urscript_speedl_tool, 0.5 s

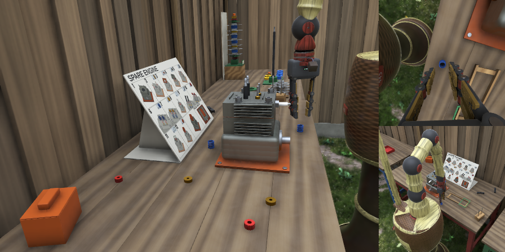R 371 306 959, 1 100 0, -100 1 -1, 34. Base. Camera 381, -2 33 94, 100 7 0

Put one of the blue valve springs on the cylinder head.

speedl(in_tool([0.000, -0.004, 0.031, 0.00, 0.00, -0.06]), a=5)
rq_move(188)
set_base([0.000, 0.000, 0.000])
